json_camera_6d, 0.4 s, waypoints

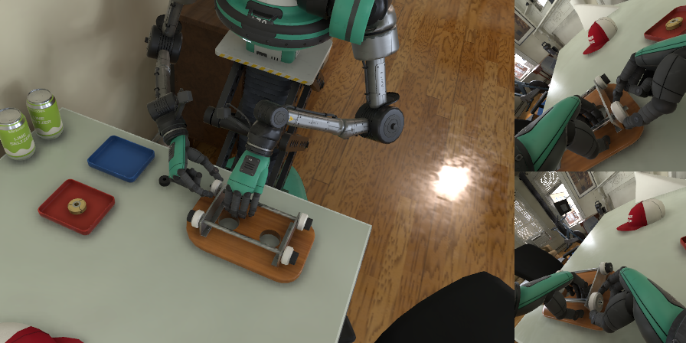R -101 32 1029, 78 60 19, -39 70 -60, 20, tips 14 23 124, 14 70 125, 7 45 63, -10 43 56, -22 42 51. L -47 72 1034, -12 68 72, 38 -64 67, 22, tips 15 -28 124, 21 -65 125, 4 -66 125, -12 -66 122, -28 -68 109. Camera 837, 10 -68 -73
{"right": {"position": [-0.101, 0.032, 1.029], "rotation": [0.491, -0.394, -0.777, -0.393, 0.695, -0.602], "gripper": 0.020, "thumb": [0.014, 0.023, 0.124], "index": [0.014, 0.070, 0.125], "middle": [0.007, 0.045, 0.063], "ring": [-0.010, 0.043, 0.056], "little": [-0.022, 0.042, 0.051]}, "left": {"position": [-0.047, 0.072, 1.034], "rotation": [-0.918, -0.354, 0.180, 0.378, -0.642, 0.667], "gripper": 0.022, "thumb": [0.015, -0.028, 0.124], "index": [0.021, -0.065, 0.125], "middle": [0.004, -0.066, 0.125], "ring": [-0.012, -0.066, 0.122], "little": [-0.028, -0.068, 0.109]}}

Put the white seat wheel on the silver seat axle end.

{"right": {"position": [-0.097, 0.036, 1.028], "rotation": [0.491, -0.393, -0.777, -0.394, 0.696, -0.601], "gripper": 0.004, "thumb": [0.016, 0.043, 0.119], "index": [0.018, 0.050, 0.119], "middle": [0.007, 0.045, 0.063], "ring": [-0.010, 0.043, 0.056], "little": [-0.022, 0.042, 0.051]}, "left": {"position": [-0.047, 0.082, 1.048], "rotation": [-0.918, -0.350, 0.187, 0.382, -0.652, 0.655], "gripper": 0.034, "thumb": [0.014, -0.019, 0.126], "index": [0.022, -0.067, 0.126], "middle": [0.004, -0.068, 0.126], "ring": [-0.012, -0.066, 0.122], "little": [-0.028, -0.068, 0.109]}}
